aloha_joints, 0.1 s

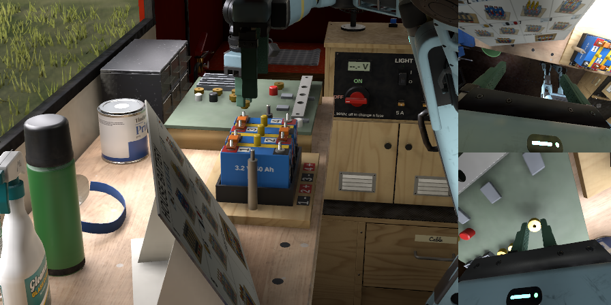R joints 109 53 -94 101 90 -86 -114, 491 -286 96, 0 1 -100, 29 96 1, 25. L joints 4 126 36 111 -51 92 -142, 375 339 345, 0 0 -100, 0 -100 0, 110. Torso joints 467. Base. Camera 228 1389 669, 16 -91 -39, -99 -17 -2
[0.062, 2.207, 0.636, 1.933, -0.892, 1.605, -2.478, 1.00, 1.905, 0.919, -1.649, 1.770, 1.570, -1.496, -1.993, 0.22, 0.467, 0.000, 0.000, 0.000]

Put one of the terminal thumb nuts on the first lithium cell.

[0.062, 2.207, 0.635, 1.932, -0.893, 1.604, -2.479, 1.00, 1.950, 0.889, -1.612, 1.782, 1.612, -1.560, -1.983, 0.00, 0.467, 0.000, 0.000, 0.000]
